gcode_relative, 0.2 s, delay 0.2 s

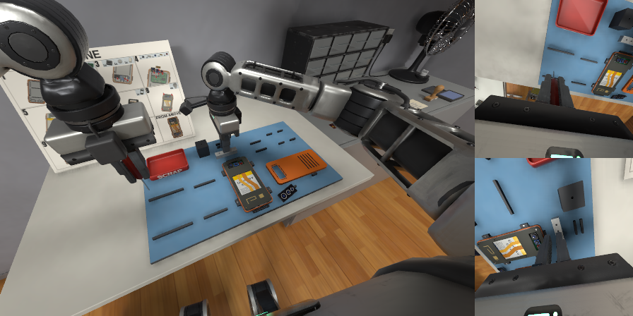R 480 -79 57, -1 0 -100, 99 11 -1, 11. L 348 107 155, 0 0 -100, 16 -99 0, 12. Base. Head -15 47. Camera 117 -20 405, 65 -17 -74, -26 -97 0

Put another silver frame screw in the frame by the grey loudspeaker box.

T1 G91 G1 X0.3 Y0.1 Z-0.3
T2 G91 G1 X0.0 Y0.0 Z0.0 A0.0 B0.0 C0.0 S0.0
